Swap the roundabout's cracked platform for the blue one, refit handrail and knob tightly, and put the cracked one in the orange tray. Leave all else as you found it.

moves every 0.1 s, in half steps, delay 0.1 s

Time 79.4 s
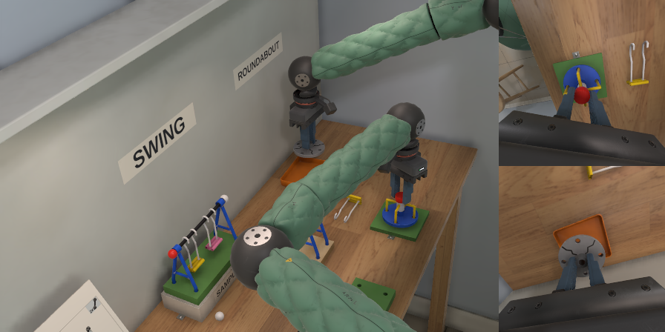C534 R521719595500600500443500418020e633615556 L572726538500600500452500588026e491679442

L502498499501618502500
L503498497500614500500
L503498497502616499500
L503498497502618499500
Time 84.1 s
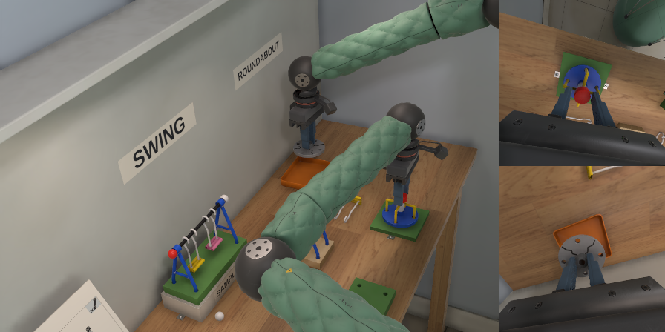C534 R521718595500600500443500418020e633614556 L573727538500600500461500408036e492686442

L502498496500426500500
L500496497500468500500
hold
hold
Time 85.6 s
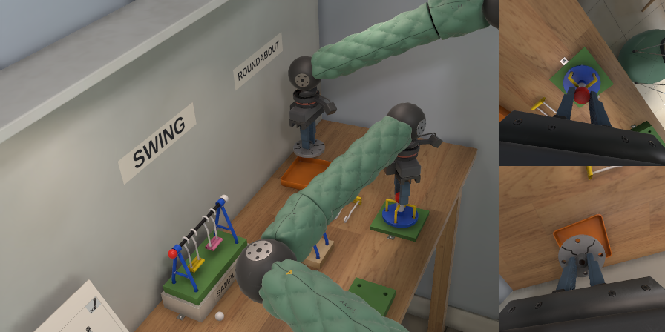C534 R521718595500600500443500418020e633614556 L573727538500600500510500401027e492687442

L500498497500542500500
L500498497500566500500
L500498497500592500500
L502498499500606500500e503488503
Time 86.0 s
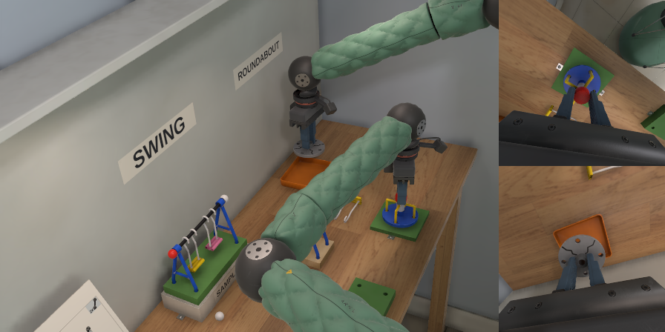C534 R521718595500600500443500418020e633614556 L573727538500600500475500403027e492687442

L502498499500616500500
L502498499500618500500
L500498500500614500500
L500498500501616502500e508494506
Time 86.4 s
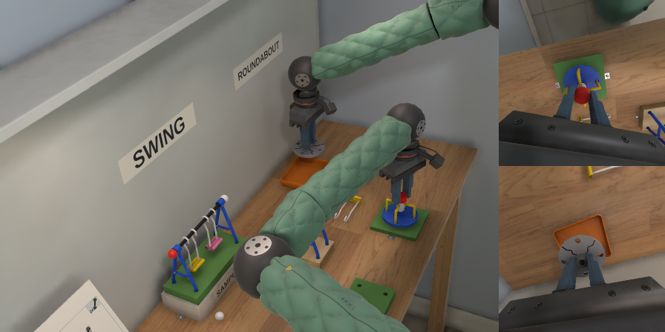C534 R521718595500600500443500418020e633614556 L573727537500600500412500452027e491684442

L500498500501614502500
L502498499501614502500
L502498499500616500500e504492505
L502498499500616500500
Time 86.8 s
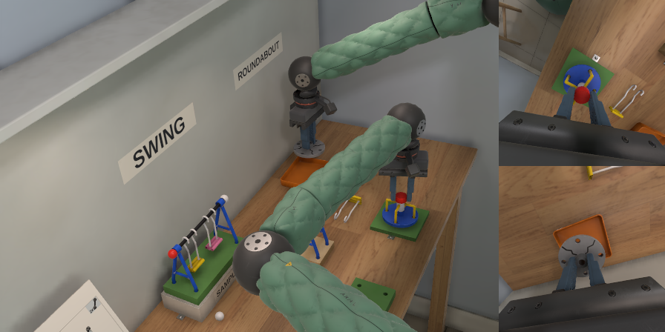C534 R521719595500600500443500418020e632613556 L573727538500600500405500530026e491682442

L502498499500618500500
L502498499500618500500
L502498499502616499500e505500503
Re483512504 L502498499502616499500
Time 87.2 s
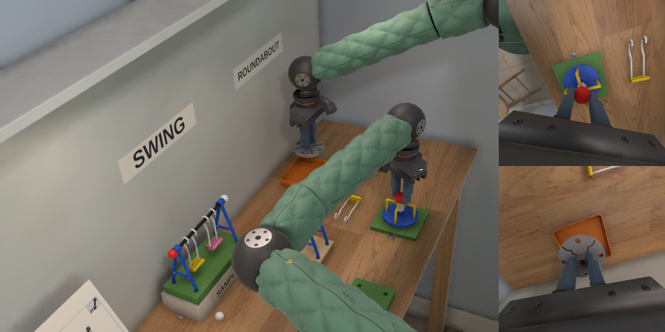C534 R521718595500600500443500418020e633614556 L573727538500600500458500591026e491680442

L502498499501616502500e504496505
Re489522502 L502498499501614502500
L502498499500618500500
L502498499502614499500
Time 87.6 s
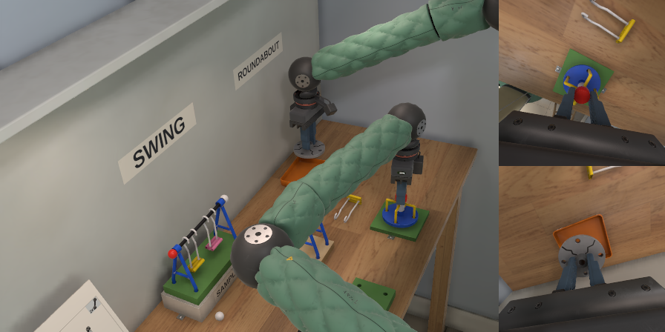C534 R521718595500600500443500418020e633615556 L573727538500600500539500592026e491678442

L502498499502614499500
L502498499500614500500
L502498499500616500500e507504505
L502498499502598499500
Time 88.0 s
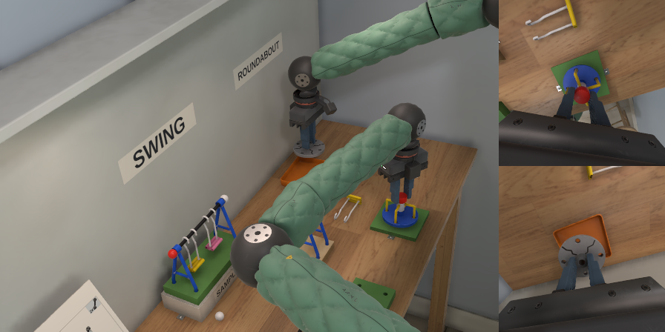C534 R521718595500600500443500418020e632614556 L573727538500600500594500535026e491678442

L502498499502556499500
L502498499500520500500
hold
hold
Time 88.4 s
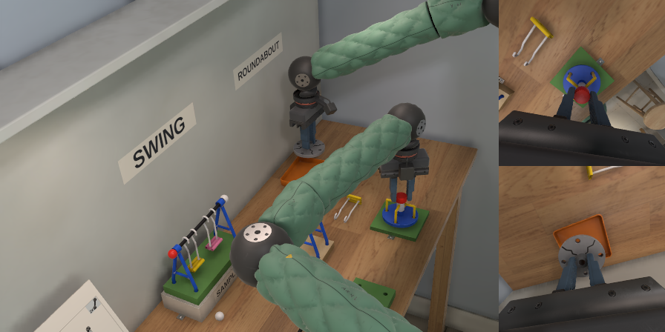C534 R521718595500600500443500418020e632613556 L572727538500600500600500500026e491677442

L500496497
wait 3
L500496497500500500510
L502498499
L502498499501498502500
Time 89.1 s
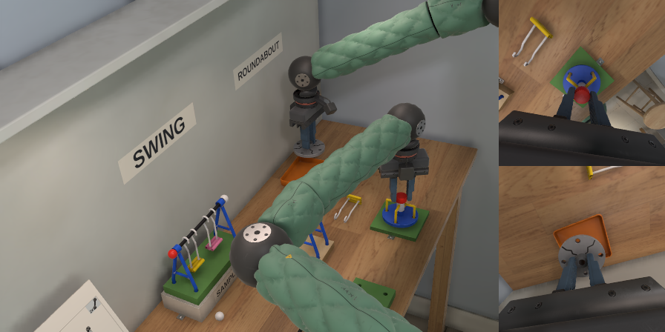C534 R521718595500600500443500418020e632613556 L572727538500600500600500500026e491677442

hold
L500496497500494500500
L500496497500474500500
L500496497500450500500
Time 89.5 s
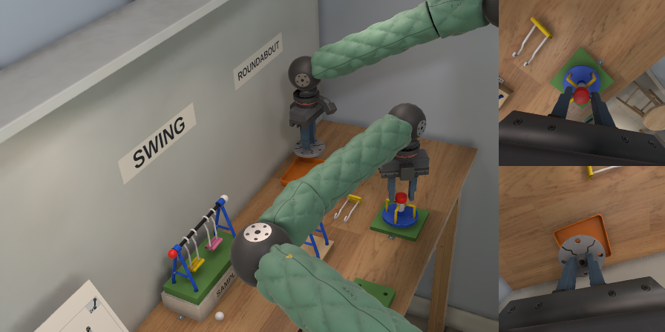C534 R521718595500600500443500418020e632613556 L573727538500600500600500502036e491677442

L500498497502422499500
L500498497502404499500e507514505
L500496497500392500500
L502496496500392500500e509510508
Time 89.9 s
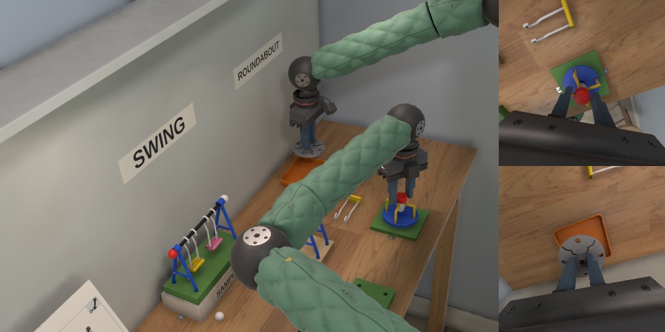C534 R521718595500600500443500418020e632613556 L572727538500600500587500549036e491679442

L502500496500394500500
L500496497500392500500
L500494497500390500500e507512505
L500496497500390500500
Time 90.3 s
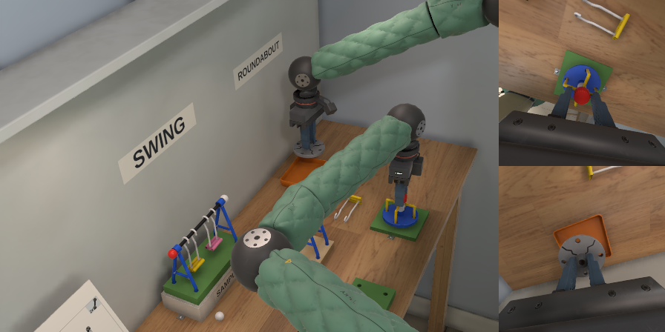C534 R521718595500600500443500418020e632613556 L572727538500600500529500596036e491680442

L500496497500392500500e507510505
L500496497500394500500
L500496497500392500500
L502498499500392500500e508514506
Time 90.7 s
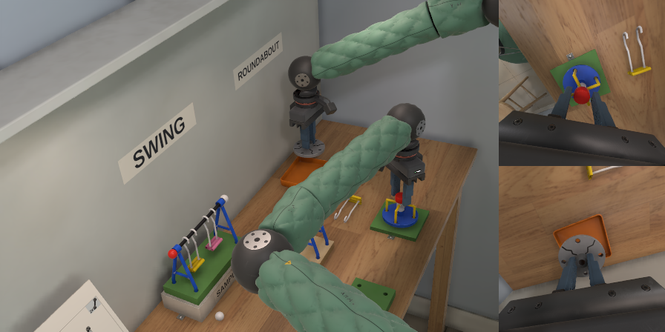C534 R521718595500600500443500418020e632613556 L572727538500600500453500588036e491681442

L502498499500392500500
L502496496500390500500
L502494496500392500500
L502498496500392500500
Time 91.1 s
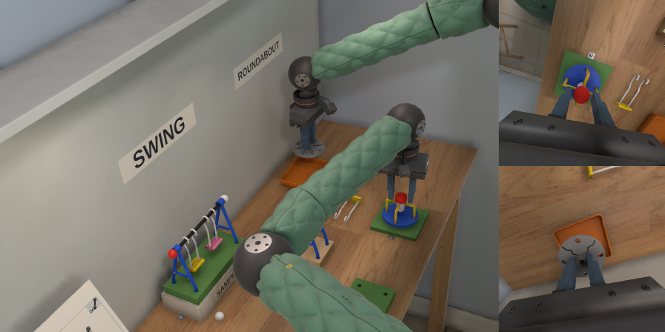C534 R521718595500600500443500418020e633614556 L572727538500600500405500531036e491683442

L500498497500392500500e508518503
L500498497500394500500
L500496497500392500500
L500498497500392500500e508522503
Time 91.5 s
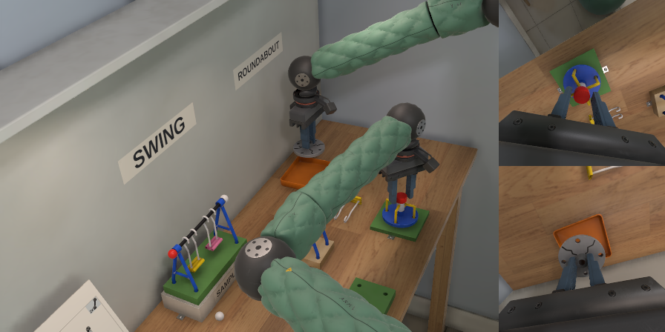C534 R521718595500600500443500418020e632613556 L572727538500600500410500456036e492686442

L500496497500394500500
L502496499503392500500e500478503
L503496497503390500500e501472504
L500494497500402500500
